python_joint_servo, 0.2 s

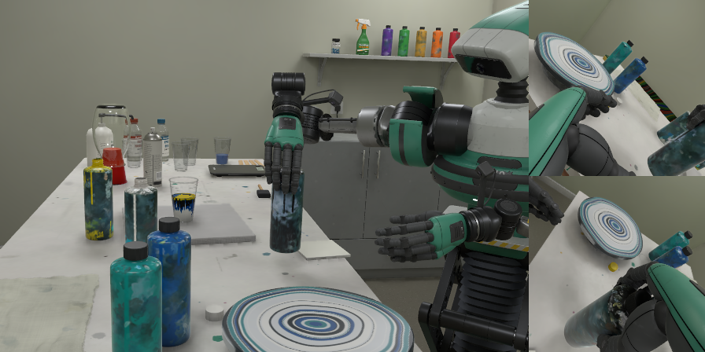R joints 141 99 -114 123 98 -74 -3, 404 -342 188, 0 0 -100, 87 49 0, 58, tips 15 12 124, 21 84 125, 4 86 125, -13 80 121, -28 81 109. L joints 47 36 -75 131 -15 -45 148, 391 -133 130, 13 -98 -17, -99 -13 1, 96, tips 15 11 123, 21 -105 124, 4 -105 125, -13 -106 122, -28 -103 103. Torso joints 267. Camera 1379 197 433, -83 -52 -20, -53 85 3
right.servo_j([2.466, 1.733, -1.997, 2.146, 1.702, -1.291, -0.048])
right.gripper.move(0.058)
right.move_thumb(0.015, 0.012, 0.124)
right.move_index(0.021, 0.084, 0.125)
right.move_middle(0.004, 0.086, 0.125)
right.move_ring(-0.013, 0.080, 0.121)
right.move_little(-0.028, 0.081, 0.109)
left.servo_j([0.816, 0.621, -1.303, 2.278, -0.264, -0.777, 2.582])
left.gripper.move(0.096)
left.move_thumb(0.015, 0.011, 0.123)
left.move_index(0.021, -0.105, 0.124)
left.move_middle(0.004, -0.105, 0.125)
left.move_ring(-0.013, -0.106, 0.122)
left.move_little(-0.028, -0.103, 0.103)
torso.move(0.267)

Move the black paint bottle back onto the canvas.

right.servo_j([2.502, 1.782, -2.001, 2.046, 1.714, -1.361, -0.171])
right.gripper.move(0.043)
right.move_thumb(0.015, 0.034, 0.120)
right.move_index(0.020, 0.071, 0.124)
right.move_middle(0.004, 0.078, 0.124)
right.move_ring(-0.012, 0.078, 0.121)
right.move_little(-0.028, 0.082, 0.109)
left.servo_j([0.815, 0.621, -1.303, 2.279, -0.265, -0.777, 2.583])
left.move_index(0.022, -0.104, 0.124)
left.move_middle(0.004, -0.106, 0.125)
